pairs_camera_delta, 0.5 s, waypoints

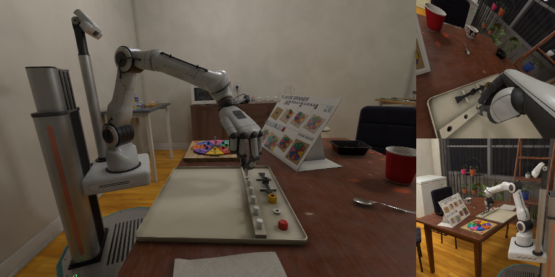R 129 84 668, 4 96 26, 46 22 -86, 3, tips 22 54 177, 34 77 178, 9 79 178, -14 57 86, -30 57 78. Base. Camera 336, -4 -96 -26

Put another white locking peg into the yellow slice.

position x=-43 y=-55 z=+89 rotation rx=-0.6 ry=-11.9 rz=-3.3 grip=-3 thumb thumb_x=+0 thumb_y=+9 thumb_z=-3 index index_x=-1 index_y=-4 index_z=-1 middle middle_x=-1 middle_y=-6 middle_z=-3 ring ring_x=-1 ring_y=+3 ring_z=-5 little little_x=-1 little_y=+2 little_z=-5 | base forward=+0 left=+0 turn_left=+0.0
